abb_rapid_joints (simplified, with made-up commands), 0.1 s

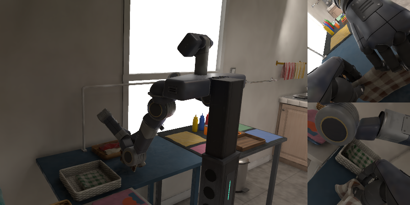R joints 2 98 -128 103 34 -14 67, 331 134 124, 2 13 -99, 15 98 13, 0, tips 16 43 122, 21 59 125, 4 58 125, -13 54 122, -28 55 109. L joints 13 31 -12 84 51 -113 -79, 450 120 124, -1 -5 -100, 14 99 -5, 0, tips 16 -44 122, 21 -59 125, 4 -60 124, -12 -55 122, -28 -57 109. Torso joints 630. Base. Camera -634 997 706, 68 -70 -22, -71 -70 4
T_ROB_R: MoveAbsJ [2.1,97.8,-128.0,102.6,33.8,-13.8,67.0], v10, fine, tool0;
T_ROB_R: g_MoveTo 0.2;
T_ROB_R: Set_thumb [15.9,43.4,122.5];
T_ROB_R: Set_index [21.3,59.4,125.5];
T_ROB_R: Set_middle [4.2,57.8,125.2];
T_ROB_R: Set_ring [-12.9,53.5,122.0];
T_ROB_R: Set_little [-28.0,55.2,109.1];
T_ROB_L: MoveAbsJ [12.9,31.3,-12.4,84.1,50.7,-113.1,-78.9], v10, fine, tool0;
T_ROB_L: g_MoveTo 0.4;
T_ROB_L: Set_thumb [16.3,-44.0,121.5];
T_ROB_L: Set_index [20.9,-59.1,124.9];
T_ROB_L: Set_middle [3.9,-59.6,124.5];
T_ROB_L: Set_ring [-12.4,-55.1,121.9];
T_ROB_L: Set_little [-28.0,-57.4,109.4];
Set_torso [629.7];
Set_base [0.0,0.0,0.0];

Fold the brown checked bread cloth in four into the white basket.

T_ROB_R: MoveAbsJ [-1.0,96.1,-127.6,100.1,34.4,-14.9,67.1], v150, fine, tool0;
T_ROB_R: g_MoveTo 0.0;
T_ROB_R: Set_thumb [16.7,55.1,118.1];
T_ROB_R: Set_index [20.6,48.4,121.4];
T_ROB_R: Set_middle [4.4,53.2,123.3];
T_ROB_R: Set_ring [-12.7,52.7,121.7];
T_ROB_R: Set_little [-27.9,55.1,109.1];
T_ROB_L: MoveAbsJ [15.2,30.5,-11.9,83.7,50.8,-114.0,-81.7], v100, fine, tool0;
T_ROB_L: g_MoveTo 0.0;
T_ROB_L: Set_thumb [16.5,-53.2,117.5];
T_ROB_L: Set_index [20.3,-50.6,121.7];
T_ROB_L: Set_middle [4.0,-57.0,123.5];
T_ROB_L: Set_ring [-12.5,-55.0,121.9];
T_ROB_L: Set_little [-27.9,-57.3,109.4];
Set_torso [631.2];
Set_base [0.1,0.1,0.0];
